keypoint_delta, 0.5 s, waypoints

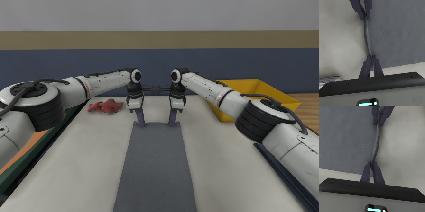R 62 435 454, -9 100 -4, 0 4 100, 11. L -90 435 453, 9 100 -4, 0 -4 -100, 12. Base. Head 0 35. Camera 450, 0 58 82, 100 0 0

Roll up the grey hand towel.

R500503493501500506501500497 L500503493501500507501499498 B500500500
